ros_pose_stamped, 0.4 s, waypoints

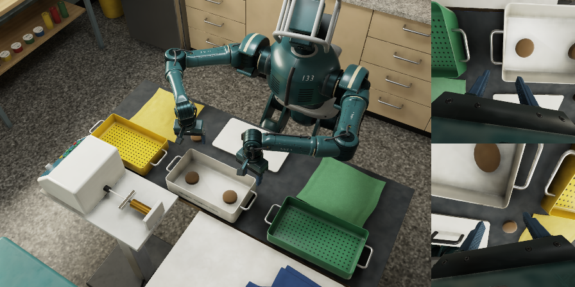R 453 -266 113, -14 -5 -99, 42 -91 -2, 82. L 506 33 134, 2 0 -100, -19 -98 -1, 56. Base. Camera 1288 446 1420, -51 -37 -77, -52 85 -6
right_pose: {position: {x: 0.4528, y: -0.2661, z: 0.1131}, orientation: {x: 0.973, y: 0.218, z: -0.075, w: 0.008}}
right_gripper: {position: 0.0820}
left_pose: {position: {x: 0.5060, y: 0.0333, z: 0.1337}, orientation: {x: -0.995, y: 0.097, z: -0.008, w: 0.003}}
left_gripper: {position: 0.0561}
base: {forward: 0.0000, left: 0.0000, turn_left: 0.000}

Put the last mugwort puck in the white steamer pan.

right_pose: {position: {x: 0.4223, y: -0.2822, z: 0.0962}, orientation: {x: 0.964, y: 0.261, z: -0.055, w: 0.006}}
left_pose: {position: {x: 0.4493, y: 0.1103, z: 0.1286}, orientation: {x: -0.951, y: 0.311, z: -0.002, w: 0.003}}
base: {forward: -0.0001, left: -0.0001, turn_left: 0.000}
